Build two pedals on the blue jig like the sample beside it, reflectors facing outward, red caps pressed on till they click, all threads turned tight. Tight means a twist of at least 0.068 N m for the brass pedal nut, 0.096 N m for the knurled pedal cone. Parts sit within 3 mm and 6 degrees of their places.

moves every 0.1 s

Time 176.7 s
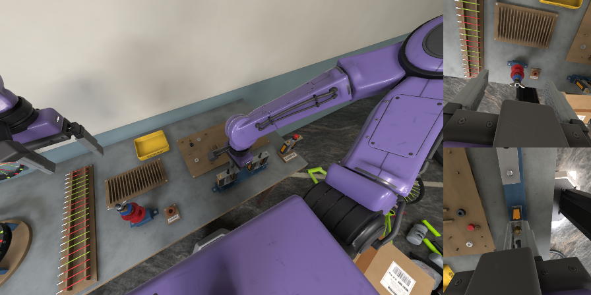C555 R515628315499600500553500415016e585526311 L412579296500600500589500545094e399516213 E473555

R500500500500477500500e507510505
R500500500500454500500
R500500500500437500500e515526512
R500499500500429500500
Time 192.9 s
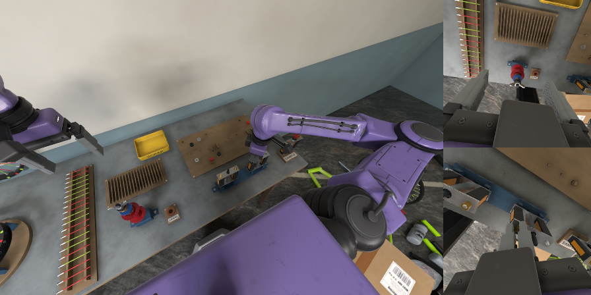C555 R534628325500600500547500588009e615572303 L412579296500600500589500545094e399516214 E473555

R500501499499580500500
R500501499499580500500
R500501499499579500500
R500501499499579500500
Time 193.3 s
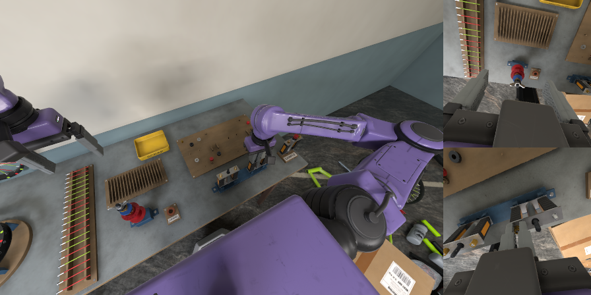C555 R534628325500600500598500521009e615572303 L412579296500600500589500545094e399516214 E473555

R499501500499579500500
R499501500499580500500
R499501500499576500500
R500501500500556500500
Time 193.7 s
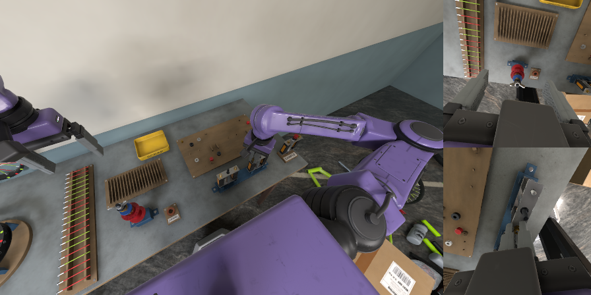C555 R533628325500600500580500440009e615572304 L412579296500600500589500545094e399516214 E473555

R500501500500532500500
R500501500500514500500
hold
hold
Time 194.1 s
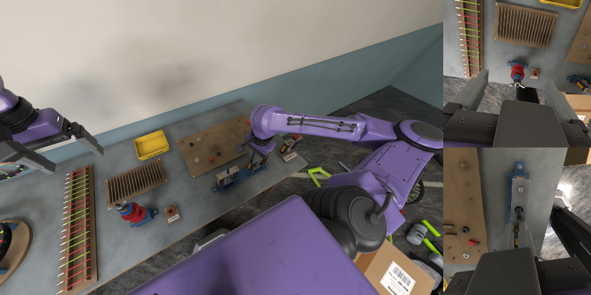C555 R534628326500600500567500426009e615572304 L412579296500600500589500545094e399516214 E473555

hold
R500501500500500500510
R500501500500500500507
hold
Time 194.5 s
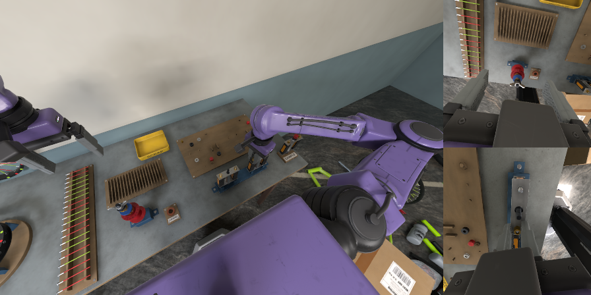C555 R534628325500600500567500426016e615572304 L412579296500600500589500545094e399516213 E473555

hold
R500500499500496500500
R500499499500475500500
R500499500500452500500
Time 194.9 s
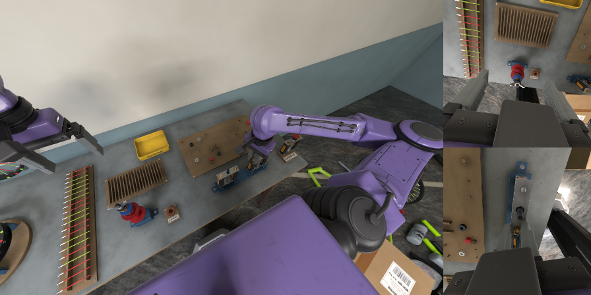C555 R534628325500600500576500435016e615572304 L412579296500600500589500545094e399516213 E473555

R500499500500434500500
R500500500500426500500
R500500500500422500500
R500499500500421501500
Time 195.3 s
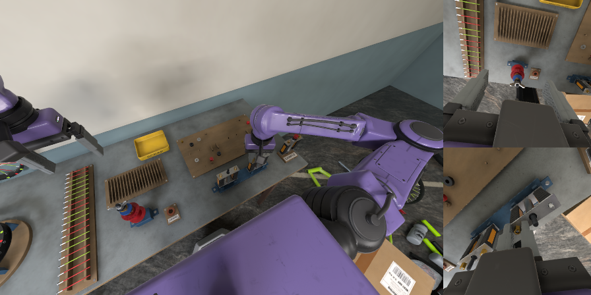C555 R534628325500600500600500499016e615572304 L412579296500600500589500545094e399516213 E473555

R500499500500421501500
R500499500500421500500
R500499500500421500500
R500500500500420500500
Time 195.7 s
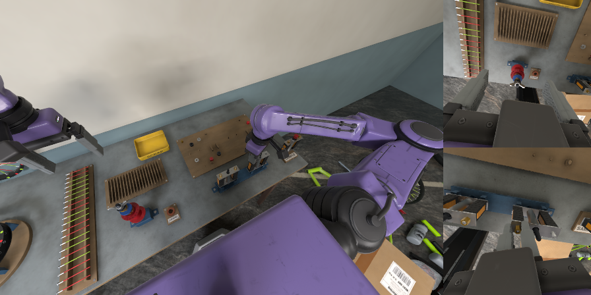C555 R533627325500600500557500582016e615572304 L412579296500600500589500545094e399516213 E473555

R500500500500420500500
R500500500500420501500
R500500500500421501500
R500500500500421501500
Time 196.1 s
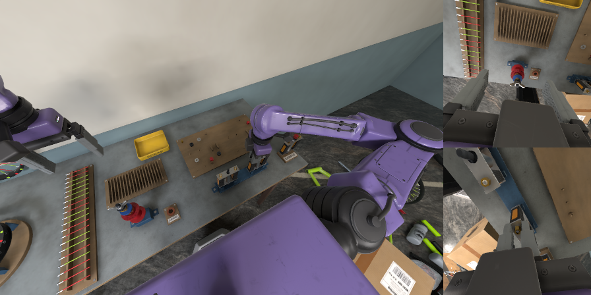C555 R534627325500600499473501596016e615572304 L412579296500600500589500545094e399516213 E473555

R500500500501421501500
R500500500501421501500
R500500500501421500500
R500500500501420500500
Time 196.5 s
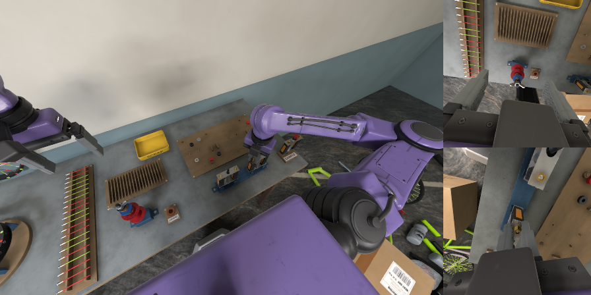C555 R534627325500600500409500541016e615572303 L412579296500600500589500545094e399516213 E473555

R500500500500420500500
R500500500500420500500
R500500500500421501500
R500500500500421501500
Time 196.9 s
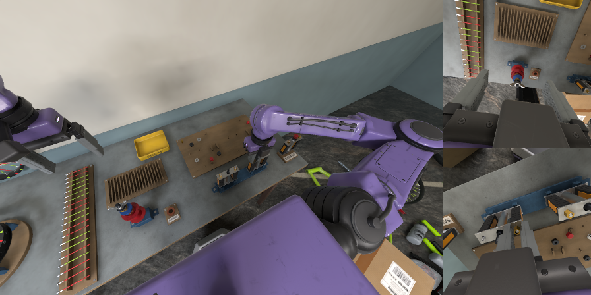C555 R534628325500600500410500457016e615572304 L412579296500600500589500545094e399516213 E473555

R500500500500421501500
R500499500500425500500
R500500500500445500500
R500500500500468500500
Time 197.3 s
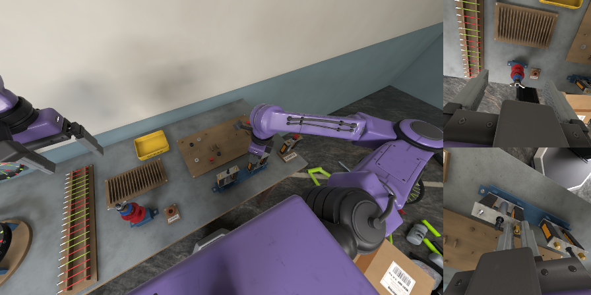C555 R534627325500600500463500407016e615572304 L412579296500600500589500545094e399516213 E473555

hold
hold
hold
hold
R500500500500500500484
